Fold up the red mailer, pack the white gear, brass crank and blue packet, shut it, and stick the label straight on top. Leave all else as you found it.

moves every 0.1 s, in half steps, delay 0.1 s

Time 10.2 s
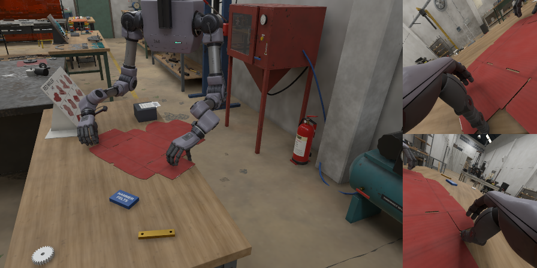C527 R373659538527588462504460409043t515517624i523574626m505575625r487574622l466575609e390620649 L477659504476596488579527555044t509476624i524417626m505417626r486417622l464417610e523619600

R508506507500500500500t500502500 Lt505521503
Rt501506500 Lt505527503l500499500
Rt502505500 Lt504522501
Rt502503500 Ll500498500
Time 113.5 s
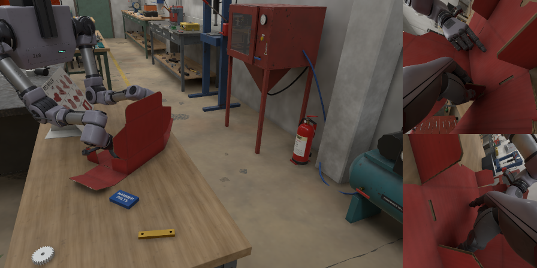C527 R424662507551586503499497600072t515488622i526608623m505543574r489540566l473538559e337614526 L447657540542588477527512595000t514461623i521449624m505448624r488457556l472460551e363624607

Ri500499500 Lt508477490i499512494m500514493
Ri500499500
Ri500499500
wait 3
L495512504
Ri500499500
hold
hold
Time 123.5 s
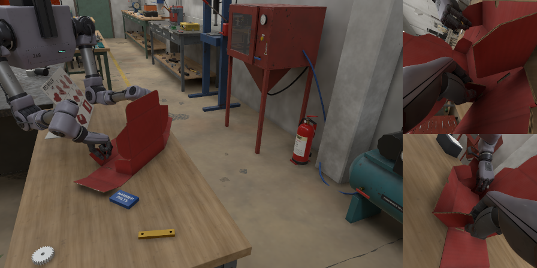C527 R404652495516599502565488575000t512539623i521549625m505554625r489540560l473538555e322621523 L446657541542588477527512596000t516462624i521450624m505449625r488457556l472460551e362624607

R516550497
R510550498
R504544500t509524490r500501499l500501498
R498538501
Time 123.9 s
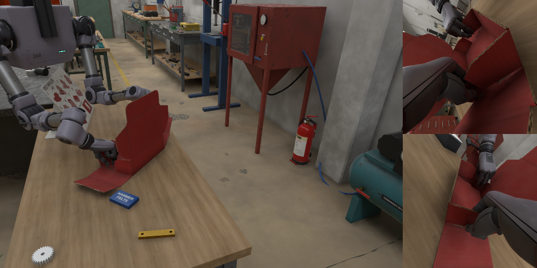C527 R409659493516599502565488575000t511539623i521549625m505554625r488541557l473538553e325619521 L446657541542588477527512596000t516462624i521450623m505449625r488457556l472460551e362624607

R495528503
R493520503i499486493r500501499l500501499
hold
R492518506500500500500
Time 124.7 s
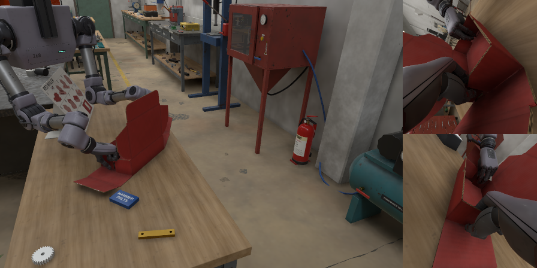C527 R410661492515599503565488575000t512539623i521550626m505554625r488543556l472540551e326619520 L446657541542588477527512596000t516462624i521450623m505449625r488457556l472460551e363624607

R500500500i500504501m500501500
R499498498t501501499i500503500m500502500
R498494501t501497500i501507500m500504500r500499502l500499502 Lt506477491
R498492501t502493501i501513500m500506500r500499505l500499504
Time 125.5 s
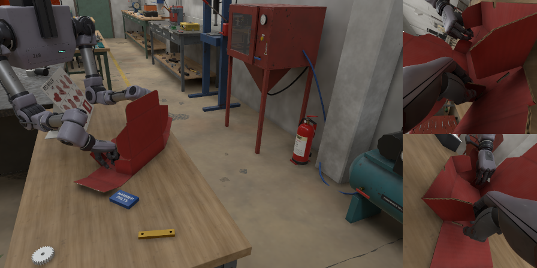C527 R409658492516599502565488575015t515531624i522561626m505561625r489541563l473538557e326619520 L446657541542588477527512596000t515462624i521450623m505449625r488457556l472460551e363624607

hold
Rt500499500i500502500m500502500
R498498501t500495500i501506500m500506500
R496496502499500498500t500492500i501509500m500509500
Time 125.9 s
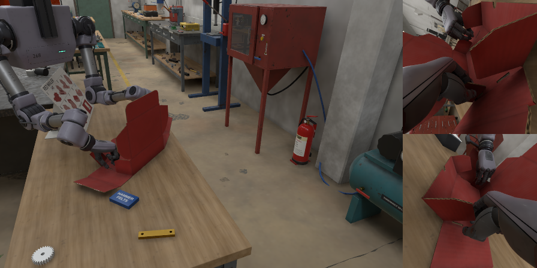C527 R409658492516599502565488575019t515530624i522564625m505564625r489540566l473538560e326619520 L446657541542588477527512596000t515462624i521450623m505449625r488457556l472460551e363624607

R490494502497500493500t500491500i501509500m500509500
R484490503492498484500
R478484504488496475500i500502500
R472478506486494469500
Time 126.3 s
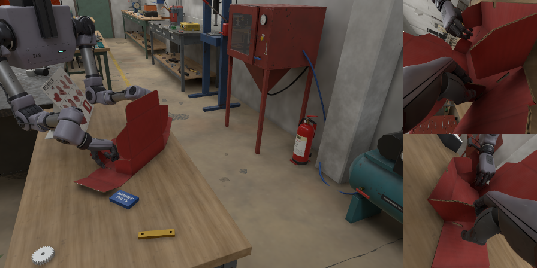C527 R407656493526597497563485576036t515522624i523572625m505572625r489540566l473538560e320622523 L446657541542588477527512596000t515462624i521450623m505449625r488457556l472460551e363624607

R468474506484494466500
R468474506486494467500
R478484504492496479500
R494496501497498493500
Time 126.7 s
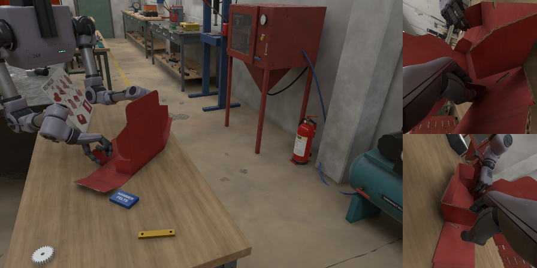C527 R402651494545588490556480580036t515521624i523572625m505573625r489540566l473538560e307626526 L446657541542588477527512596000t515462624i521450623m505449625r488457556l472460551e363624607

hold
hold
R498500501t500502500i500498500m500499500
Rt500505500i500495500m500496500
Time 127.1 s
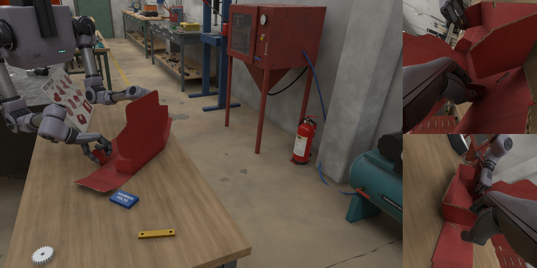C527 R402651494546588489556480580035t515522624i523572625m505572625r489540566l473538560e307626526 L446657541542588477527512596000t515462624i521450623m505449625r488457556l472460551e363624607

hold
Rt500504500i500495500m500496500
Rt500504500i500495500m500496500
R498500501499500498500i500495500m500496500 Lt506477490m500508496
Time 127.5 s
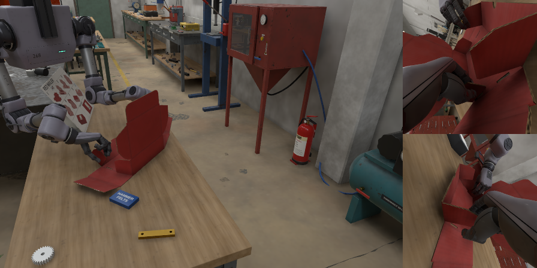C527 R402650494546588489556480580024t515527624i522565625m505567625r489540566l473538560e307626526 L446657541542588477527512596000t515462624i521450623m505449625r488457556l472460551e363624607

Rt500504500i500495500m500496500
Rt500504500i500495500m500496500
Rt500504500i500495500m500496500
Rt500504500i499495500m500496500
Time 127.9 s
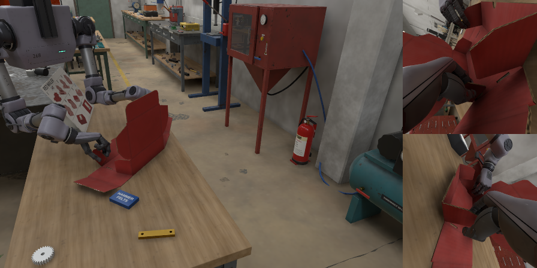C527 R402650494547588489556480581014t515532624i522559625m505562625r489540566l473538560e307626526 L446657541542588477527512596000t515461624i521450624m505449625r488457556l472460551e363624607

R498502501500498500500t500504500i499495500m500496500
Rt500504500i499494500m500496500
Rt500504500i499494499m500496500
R500500500t500504500m500496500
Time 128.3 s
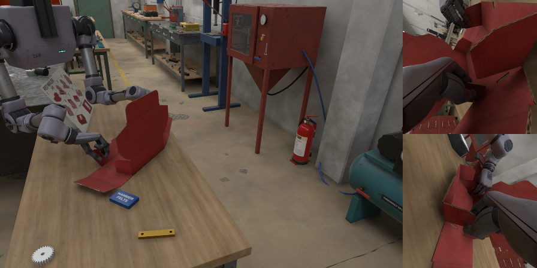C527 R402651494547588489555480581003t515536624i521553626m505557625r489540566l473538560e307626526 L446657541542588477527512596000t515461624i521450624m505449625r488457556l472460551e363624607

R507504497504500509500i500499500m500496500
R515510495509500520500t500499500m500495500
R525516493513500532500t500502500m500500499
R530520493516500539500t501513496i499493497m500497498r500500499l500500499
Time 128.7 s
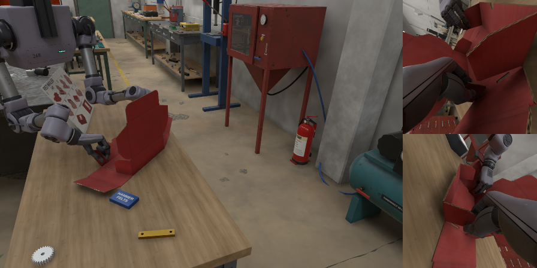C527 R404653493536593495558483580001t515536625i521552626m505553625r489540566l473538560e314624523 L446657541542588477527512596000t515461624i521450624m505449625r488457556l472460551e363624607

R532522492515500537500t503524490i499489495m500493495r500500497l500500497
R528526494511500528500t504528487i499486493m500489494
R522530496505500515500i499485493r500500497l500500497
R519532498m500488493r500500497l500500498
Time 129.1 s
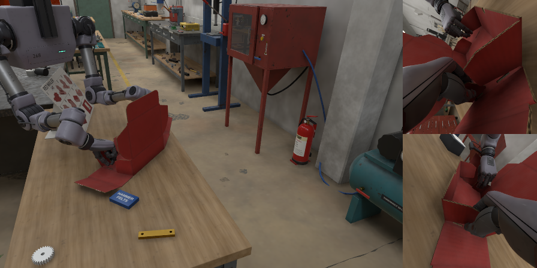C527 R409658492516599503560488579000t514541624i521552625m505554625r489540562l473538556e327618518 L446657541542588477527512596000t515461624i521450624m505449625r488457556l472460551e362624607

R514530496500502500500m500487493l500500498
R509526496t504524489r500500497l500500498
R504516498
Rt504518491i499489495m500491495r500501497l500501498
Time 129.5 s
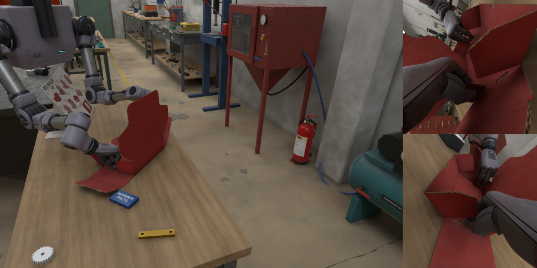C527 R412661491517599503561487579000t514547621i520548624m505551623r489540559l473537554e329617518 L446657541542588477527512596000t515461624i521449624m505449625r488457556l472460551e363624607

hold
Rt505519491l500501498
R496512500t505518491i499489495m500491495r500501499 Lt506479491i499517491m500508497
R496504497t504508496i500496498m500498498r500500501l500500501
R496496495t502489501i501512501m500511501r500499505l500500503
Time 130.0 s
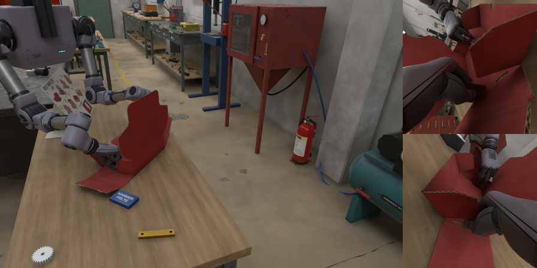C527 R412661491517598502561488579000t513547621i521550625m505552624r488542557l473539552e329617518 L446657541542588477527512596000t515461624i521449624m505448626r488457556l472460551e363624607

R497496495t501475503i502520502m500518502r500499507l500499507
Rt501474503i502521501m500519502r500500507
Rr500500505l500500505
R498500501l500500503
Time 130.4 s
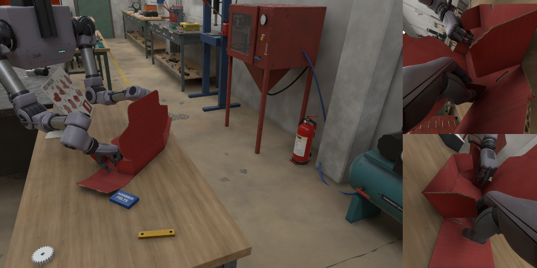C527 R412660490516599503561488578034t514523624i523571626m505572626r489541565l473538559e329617517 L446657541542588477527512596000t515461624i521449624m505449626r488457556l472460551e363624607

Rm500501500r500499502
R496500502t501499500
R488492503497498493500t501500501m500499500r500500501l500500499
R478484506493498486500
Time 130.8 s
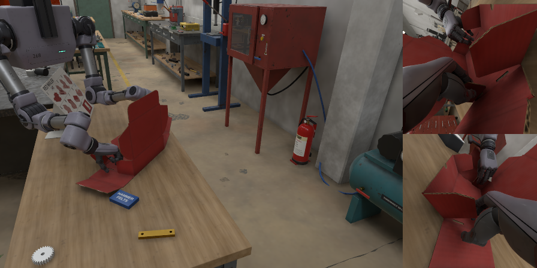C527 R411659491518598502560487579037t515520624i523573626m505573626r489540567l473538561e328617518 L446657541542588477527512596000t515461624i521449624m505449626r488457556l472460551e363624607

R470478507492498479500
R468476508492498477500t500501500r500500499
R469476510492496477500
R471478509492498477500
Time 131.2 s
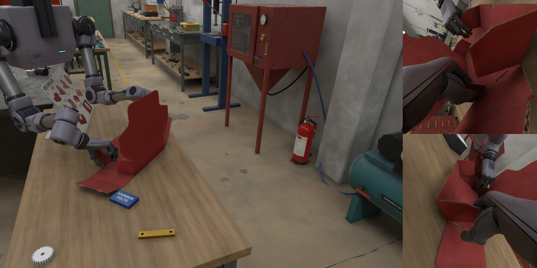C527 R406654492533594496557484581036t515521625i523573626m505572625r489540566l473538560e317623522 L446657541542588477527512596000t515461624i521449624m505449626r488457556l472460551e363624607

R468478508492498477500
R472480506493498481500
R480486505494498487500
hold
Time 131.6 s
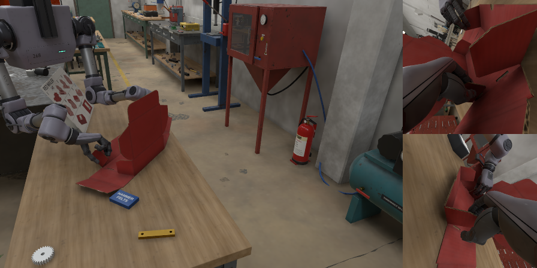C527 R401650493545589491554481582036t515521624i523573626m505572625r489540566l473538560e307626524 L446657541542588477527512596000t515461624i521449624m505449626r488457556l472460551e363624607

hold
hold
R500500500
hold
hold
R500502500
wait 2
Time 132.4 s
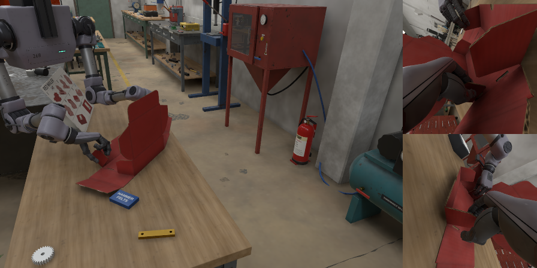C527 R402650493545589491553481582036t515521624i523573626m505572625r489540566l473538560e307626524 L446657541542588477527512596000t515461624i521449624m505449626r488457556l472460551e363624607

hold
Rt500504500i500495500m500496500
Rt500505500i499494500m500495500
Rt500505500i499493500m500495500
Rt500505500i499493500m500494500
Rt500505500i499493500m500495500
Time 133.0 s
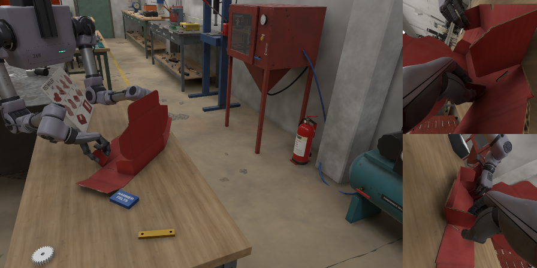C527 R402650493545589491553481582025t515526624i522566626m505567626r489540566l473538560e307626524 L446657541542588477527512596000t515461624i521449624m505449626r488457556l472460551e363624607

Rt500505500i499493500m500494500
Rt500504500i499493500m500494500
R498502501499500498500t500505500i499493500m500494500
Rt500505500i499492499m500494500
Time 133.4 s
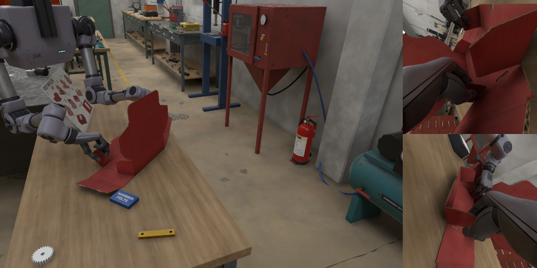C527 R402650493545589491553481582011t515532625i521557626m505559626r489540566l473538560e307626524 L446657541542588477527512596000t515461624i521449624m505449626r488457556l472460551e363624607

Rt500505500m500494500
R497498499t500505500m500494500
Rt500501499m500499499
Rt502517493i499491496m500493495r500500499l500500499
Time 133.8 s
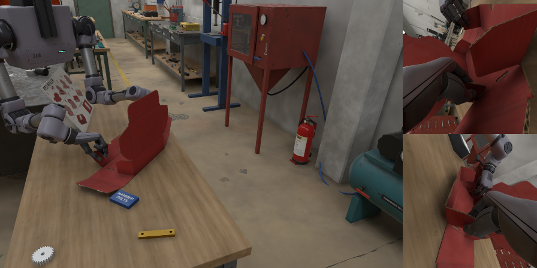C527 R401650493546588491553481582001t515536625i521552626m505553626r489540566l473538560e307626524 L446657541542588477527512596000t515461624i521449624m505449626r488457556l472460551e363624607

Rt504533484i499482492m500486491r500500497l500500497
Rt506541475i498477488m500481488 Lt505479492m500508496
Rr500500497l500500497
Rt507540476i498477487m500481488r500500497l500500498
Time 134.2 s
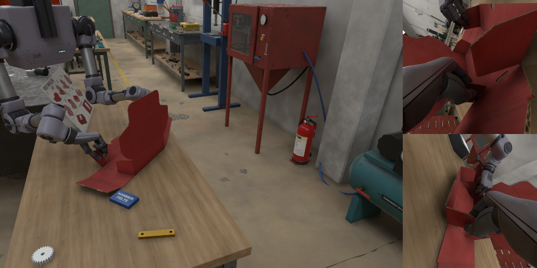C527 R401650493546588491553481582000t514539623i521550625m505552624r489540563l473538557e307626524 L446657541542588477527512596000t515462624i521450624m505449626r488457556l472460551e363624607

Ri498476487l500500498
Rr500500497l500500498
hold
R502502499501500502500t508540476r500501497l500501498
R513506499506500513500
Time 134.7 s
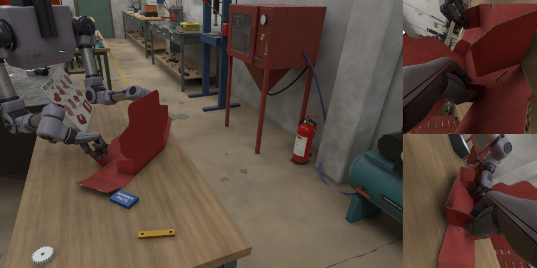C527 R401650493546589491553481582000t514539623i521550625m505552624r489540558l473538554e307626524 L446657541542588477527512596000t515462624i521450624m505449626r488457556l472460551e363624607

R522512496511500528500
R529514495514500535500r500501499l500501498
R527518496513500536500
R525522497512500530500
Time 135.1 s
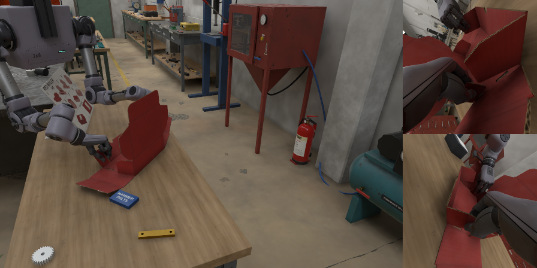C527 R406652492526597500556485581000t513539623i521550625m505552625r488542557l472539551e321621520 L446657541542588477527512596000t515462624i521450624m505449625r488457556l472460551e362624607

R523526498508500523500t509540476r500501499l500501499
R519528498504500514500
R517530499
R515532499
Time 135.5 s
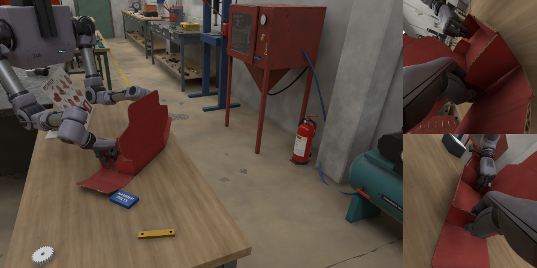C527 R410656491515599504558488581000t513540623i521550625m505553625r488543556l472540550e329616517 L446657541542588477527512596000t515462624i521450624m505449625r488457556l472460551e362624607

R513532499
R506524499
R502514499t510539476m500479486
hold
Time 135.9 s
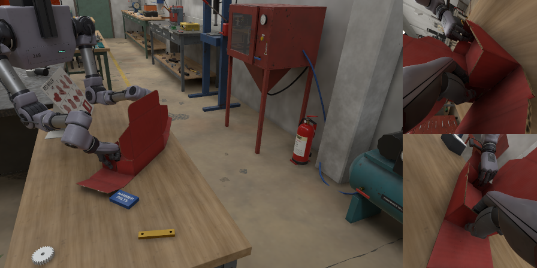C527 R412659491515599504558488581000t513540623i521550625m505553625r488543556l472540550e331615516 L446657541542588477527512596000t515462624i521450624m505449625r488457556l472460551e363624607

hold
L498498501t503489496i499509496m500504498
L498486501t500501500i500501500m500501500
L497480499i500499500m500499500
Rt511539476 L499478498
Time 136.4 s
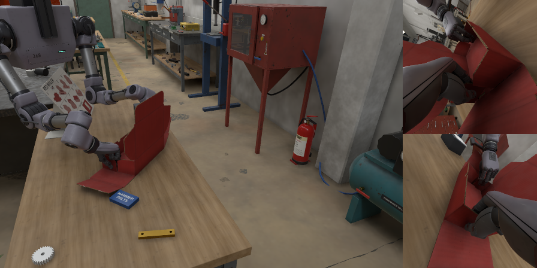C527 R412659491515599504558488581000t513540623i521550625m505553625r488543556l472540550e331615516 L446655541541588478527512596001t514464624i521449624m505448626r488457556l472460551e363623606

L499464498t501500500i500499500m500499500
L502446499i500499500m500499500
L501442502498504501500t501504500i501495500m500495500
L499448503495508503500t500508500i501490501m500488499r500502504l500501504
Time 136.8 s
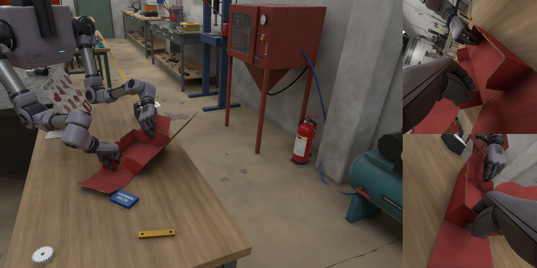C527 R412659490515599504558488581000t513540623i521550625m505553625r488543556l472540550e331615516 L446645541541588477528512595004t515465624i521446624m505446626r488457556l472460551e364623604

L501460506486520507500t500511500i501487501m500486499r500501505l501503505
L503464512476530509500t500511500i501486501m500487500r500501505l501502506
L509460524469534510500t500511500i501487500m500489500r500501505l500501505
L512454534468532511500t500511500i501488500m500490500r500501504
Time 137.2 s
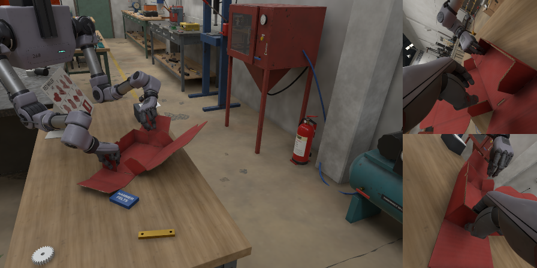C527 R412659490515599504558488581000t513540623i521550625m505553625r488543556l472540550e331615516 L446637542530585458543527586034t515478624i523430625m505429625r488459562l473462557e375623616

Rt512539476m500478485 L518448547468528513500t500511500i501488500m500489500r500501504l500500502
L524448560470522516500t500511500i501489500m500489500r500501502
L529460575476512524500t500510500i501491500m500490500
L528476588485504534500t500505500m500494500
